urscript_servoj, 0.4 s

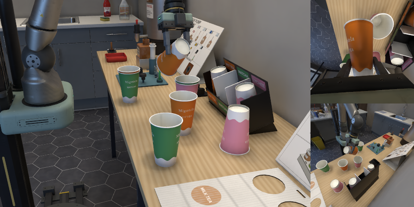R joints 15 15 2 99 -26 64 78, 502 -199 263, -1 -39 -92, 98 15 -8, 60. Torso joints 521. Camera 180 -1163 502, 23 89 -39, 97 -25 0
servoj([0.2612, 0.2591, 0.0301, 1.7265, -0.4501, 1.1144, 1.3598])
rq_move(116)
set_torso([0.521])

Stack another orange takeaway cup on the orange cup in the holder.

servoj([-0.0212, 0.3660, 0.0256, 1.7264, -1.0346, 1.1513, 1.9772])
rq_move(117)
